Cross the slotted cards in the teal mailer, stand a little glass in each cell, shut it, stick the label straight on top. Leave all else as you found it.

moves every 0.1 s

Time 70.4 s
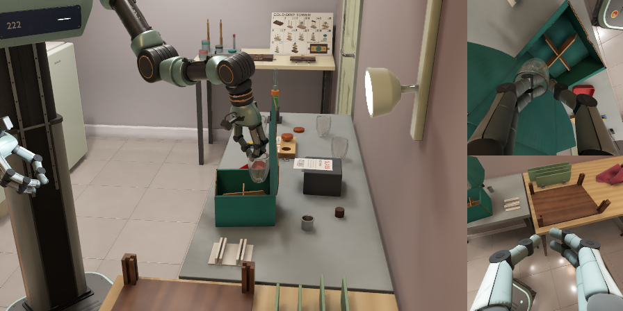C524 R396620495574562474467500406013t500484645i512515646m488515647e290598557 L512634563517598508429507570002t500511645i512492646m488492646e447585615

L499524498500499500500
L499529499
L499531500
L499531500
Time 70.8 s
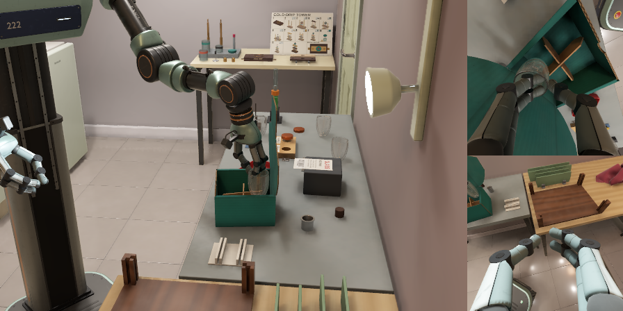C524 R396620495574562474467500406013t500484645i512515646m488515647e290598557 L512647562517598508429506570002t500511645i512492646m488492646e446585614

L499528501
L499523501
L499517501
L500511500
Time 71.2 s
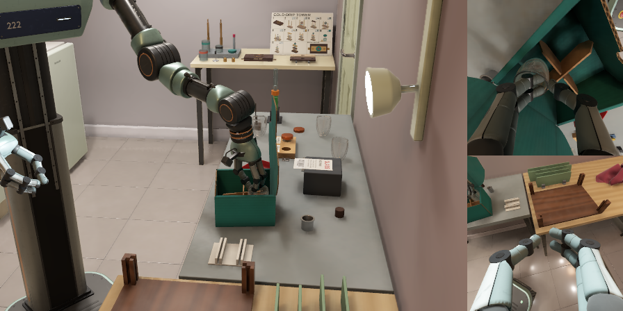C524 R396620495574562474467500406013t500484645i512515646m488515647e290598557 L512658562517598508429507570002t500511645i512492646m488492646e447583613

L499508501
L499505501
L499502501
hold
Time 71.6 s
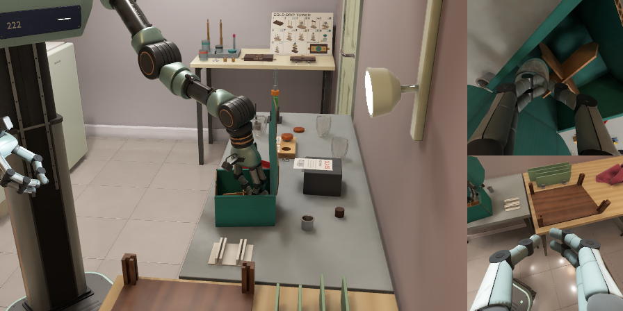C524 R396620495574562474467500406013t500484645i512515646m488515647e290598557 L512661562517598508429507570002t500511645i512492646m488492646e448582612

hold
Lt500490496i500508496m500508496
Lt500498499i500502499m500502499
Lt500501500i500499500m500499500
Lt500502500i500498500m500498500
Lt500503500i500497500m500497500
Lt500503500m500497500
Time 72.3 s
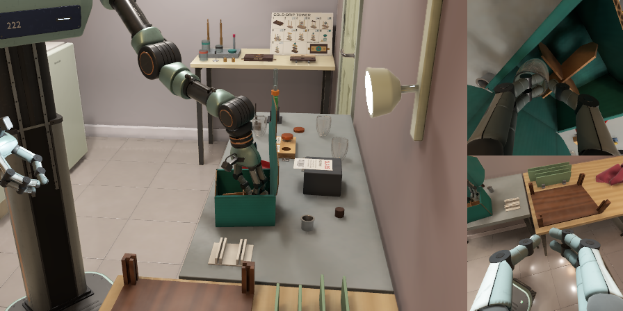C524 R396620495574562474467500406013t500484645i512515646m488515647e290598557 L512661562517598508429507570007t500514645i512489647m488489647e448582612

Lt500502500i500498500m500497500
Lt500500499i500498500
Lt500499500i500499500m500499500
Li500498500m500499500
L500497501t500500501
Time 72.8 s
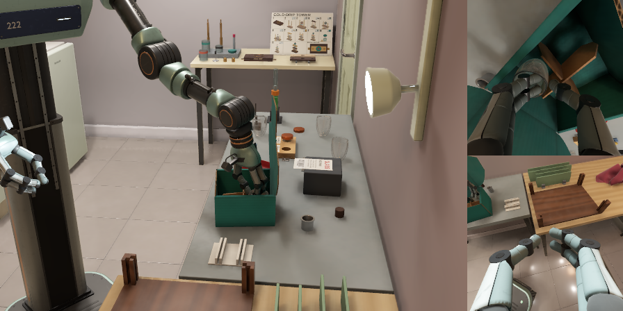C524 R396620495574562474467500406013t500484645i512515646m488515647e290598557 L512661562517598508429507570011t500515645i512487647m488487647e448582612

L500489501t500501500m500499500
L499479502
L499470503
L497466509499498501500
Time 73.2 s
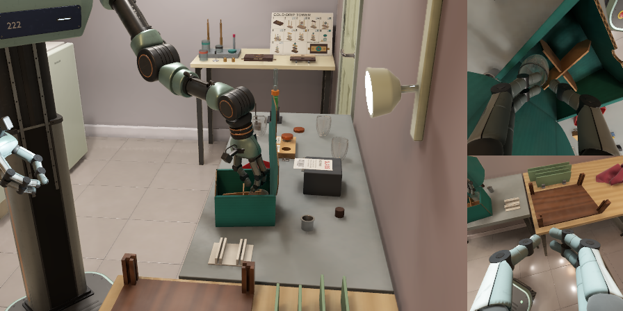C524 R396620495574562474467500406013t500484645i512515646m488515647e290598557 L512653562517598508429507570012t500516645i512486647m488486647e447585614

L493471526498492503500
L488479544497488505500
L485486555496485506500
L486491559496484506500
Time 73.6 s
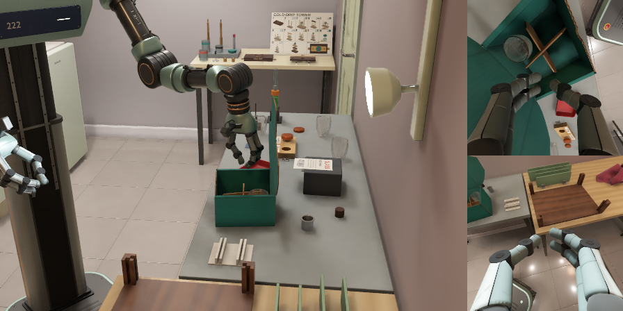C524 R396620495574562474467500406013t500484645i512515646m488515647e290598557 L507643578510599505418506557013t500516645i512486647m488486647e444593631

L489494562496483506500
L494496564496482506500
L501498563496482505500
L507500561496482504500
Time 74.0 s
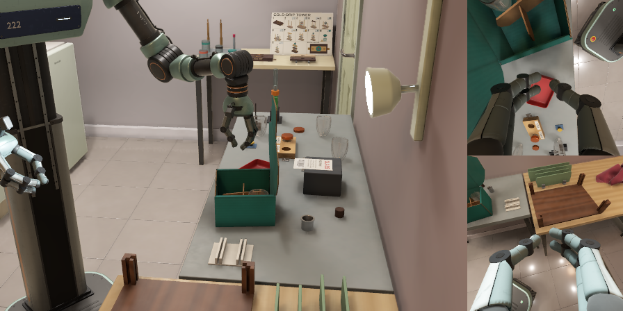C524 R396620495574562474467500406013t500484645i512515646m488515647e290598557 L504642605502600500406502534013t500516645i512486647m488486647e448594661

L514502560496481503500
L520504559496481503500
L525504557496482502500
L528504554496482501500
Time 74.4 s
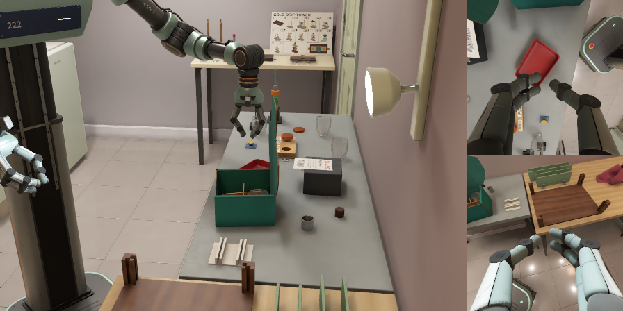C524 R396620495574562474467500406013t500484645i512515646m488515647e290598557 L513643630499600495400499507013t500516645i512486647m488486647e455579688

L533503551496482500500
L537503547496482500500
L540502544496482499500
L540502541496484498500
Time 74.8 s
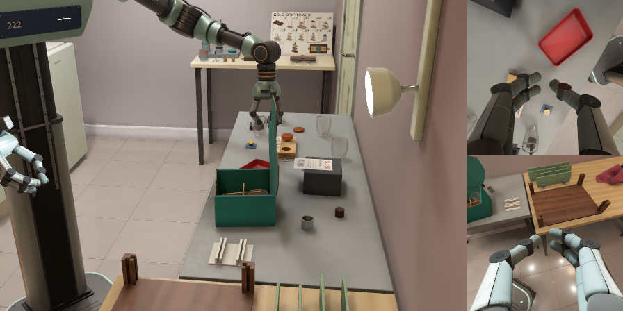C524 R396620495574562474467500406013t500484645i512515646m488515647e290599557 L529645651501599488402498479013t500516645i512486647m488486647e460567695

L538501536497485498500
L531501528497488498500
L521500519498492498500
L513500512499495498500
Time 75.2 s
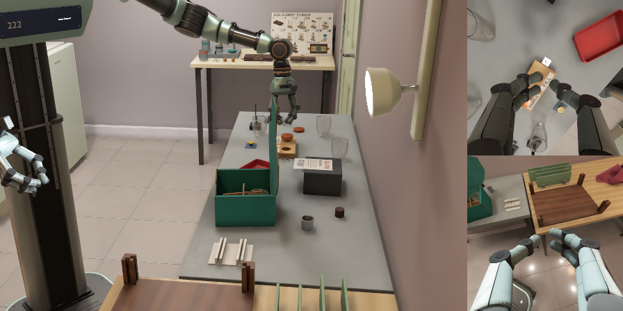C524 R397620495574562474467500406013t500484645i512515646m488515647e290599557 L543646664506599484408499462013t500516645i512486647m488486647e465567690

L505499505
hold
hold
L498499500
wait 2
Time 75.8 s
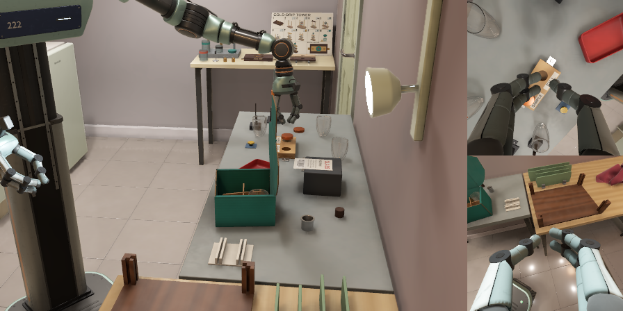C524 R396620495574562474467500406013t500484645i512515646m488515647e290599557 L545646665507598484408500460013t500516645i512486647m488486647e465567689

hold
L498498499
hold
L499498500
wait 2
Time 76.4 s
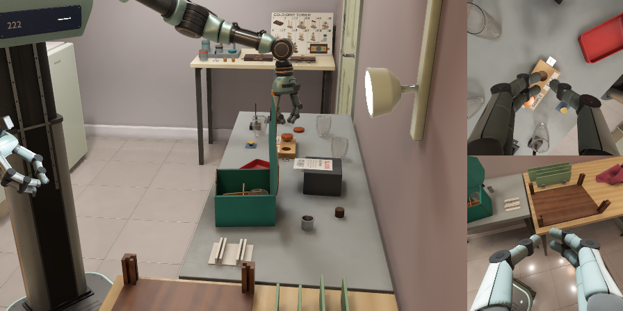C524 R396620495574562474467500406013t500484645i512515646m488515647e290599557 L545646665507598484408500460013t500516645i512486647m488486647e465567689

B502504502
B508513508
B516525516
B524536523
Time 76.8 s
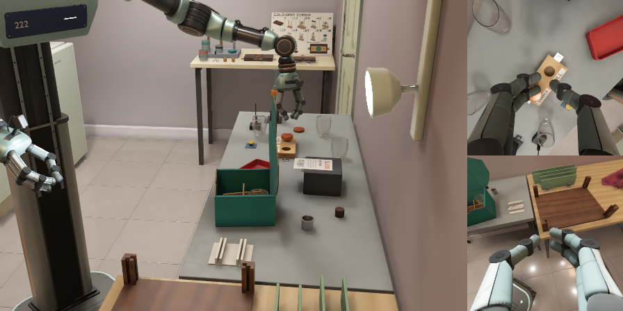C524 R407619498576561477470501405013t500484645i512515646m488515647e298599557 L550644673508598484410501457013t500516645i512486647m488486647e470567692

B529545528
B531549531
B531550532
B529547530
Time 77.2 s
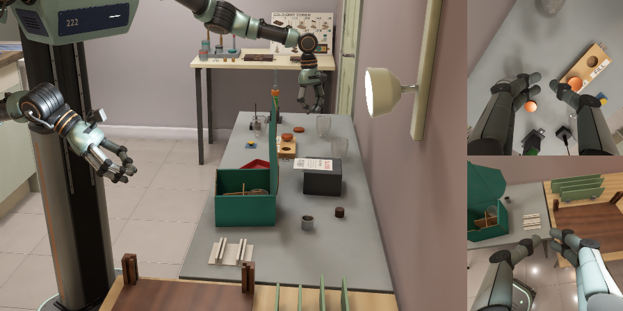C524 R446620509577562484479500402013t500484645i512515646m488515647e328599557 L572647697509598485414500449013t500516645i512486647m488486647e487567708

B524539525
B518529519
B511518512
hold
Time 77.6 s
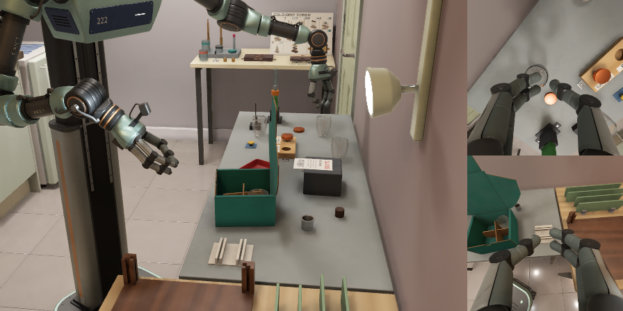C524 R465620518578562487484500401013t500484645i512515646m488515647e347598558 L581647711509598485417499445013t500516645i512486647m488486647e497566720

hold
L495504500t500502500i500498500m500498500 B500500500
L498517503t500504500i500495500m500495500
L502528505t500504500
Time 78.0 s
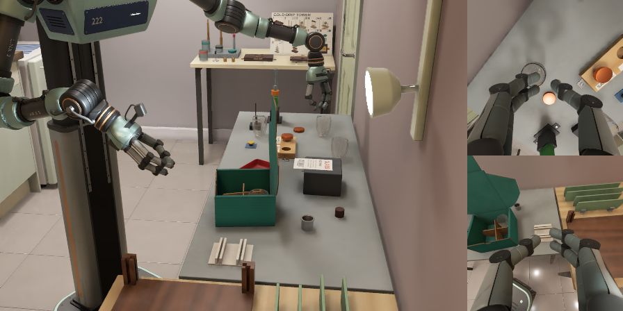C524 R463620517578561488484500401013t500484645i512515646m488515647e348598559 L579651711510598485417500445018t500518645i512483647m488483647e498569717

L503531504m500497500
L500523501
L498514500
L497505500501500499500
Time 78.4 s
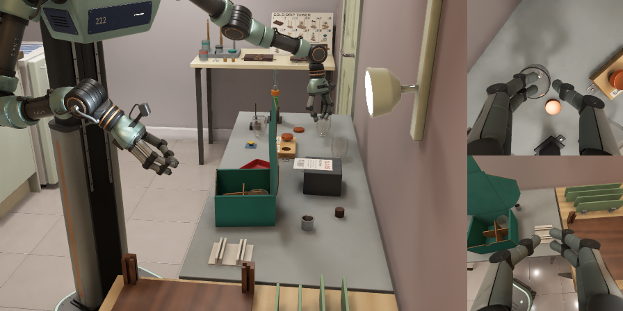C524 R464620517578562488484500401013t500484645i512515646m488515647e348599559 L580661712510598485417500445022t500520645i512481647m488481647e502572709

hold
hold
hold
hold
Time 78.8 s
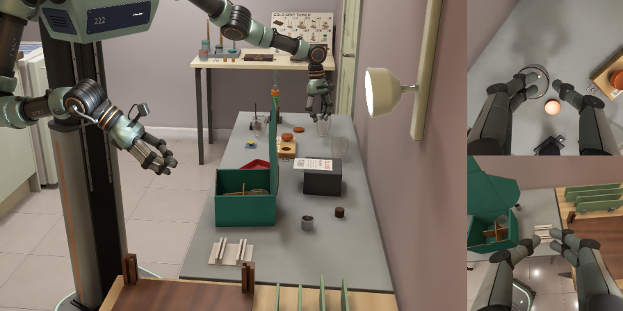C524 R464620517578562488484500401013t500484645i512515646m488515647e348599559 L580661712510598486417500445022t500520645i512481647m488481647e502572708

hold
L498498500
Lt500495500i500505500m500505500
hold
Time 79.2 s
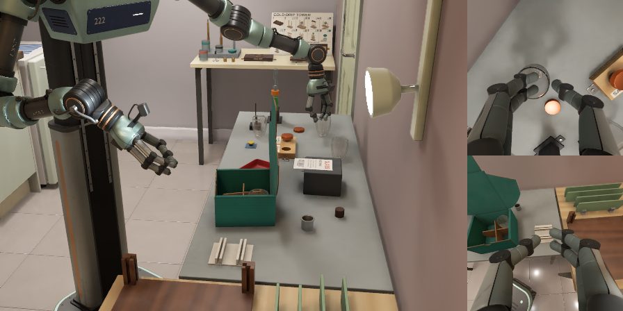C524 R464620517578562488484500401013t500484645i512515646m488515647e348599559 L580661712510598486417500445017t500518645i512483647m488483647e502572708

Lt500495500i500505500m500505500
Lt500495500i500505500m500505500
Lt500495500i500505500m500505500
Lt500495500i500505500m500505500
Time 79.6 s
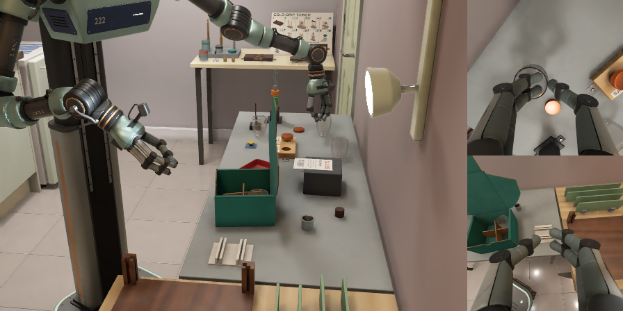C524 R464620517578562488484500401013t500484645i512515646m488515647e348599559 L580661712510598486417500445006t500512646i512489647m488489647e502572708

Lt500495500i500505500m500506500
Lt500497499i500503499m500502499
Lt500492496i500507497m500506497
Lt500486492i500511494m500511494
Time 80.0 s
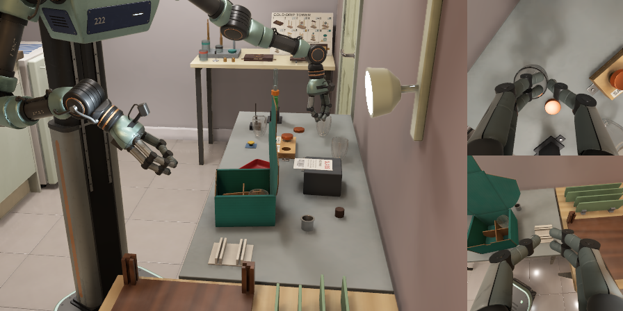C524 R464620517578562488484500401013t500484645i512515646m488515647e348599559 L580661712510598486417500445003t500511645i512490647m488490647e502572708

Lt500484492i500512494m500512494
Li500512495m500513495
Lm500512495
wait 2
L499489500
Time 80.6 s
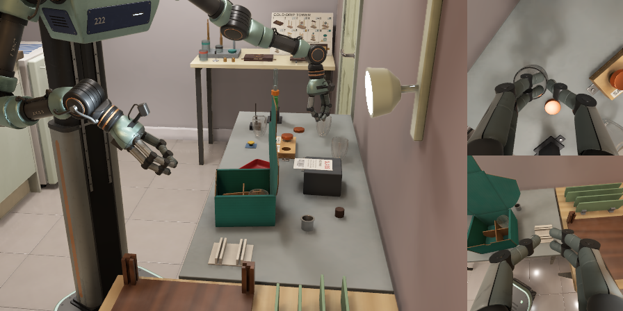C524 R464620517578562488484500401013t500484645i512515646m488515647e348599559 L580661712510598486417500445002t500510645i512491646m488491646e502572708

L499477499
L497465495
L493459486500501502500
L485466467501502505500
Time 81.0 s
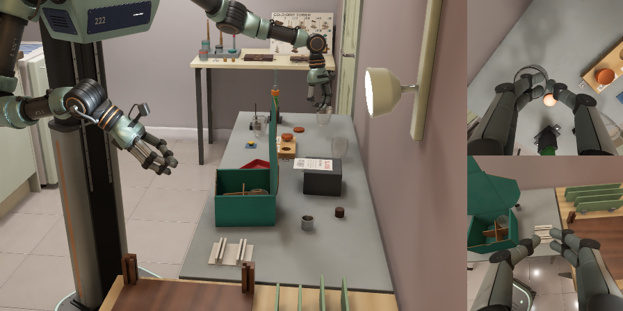C524 R464620517578562488484500401013t500484645i512515646m488515647e348599559 L579648709509599486416500445002t500510645i512491647m488491646e497568719

L479479449502503506500
L477487441502502505500
L477488441502501504500
L476488441502499502500
